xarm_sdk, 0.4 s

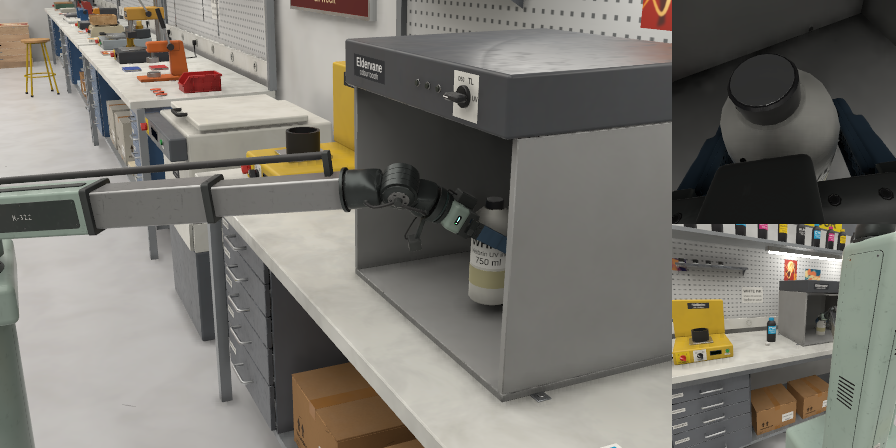R 1015 -607 160, 84 -19 -50, -22 -97 0, 84. Camera 219 -1787 662, 35 88 -32, 93 -37 -1
arm.set_servo_cartesian([1014.6, -606.9, 160.1, -179.9, -59.7, -13.0])
arm.set_gripper_position(757)

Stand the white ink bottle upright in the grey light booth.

arm.set_servo_cartesian([1014.6, -606.6, 146.1, -180.0, -59.9, -13.0])
arm.set_gripper_position(668)
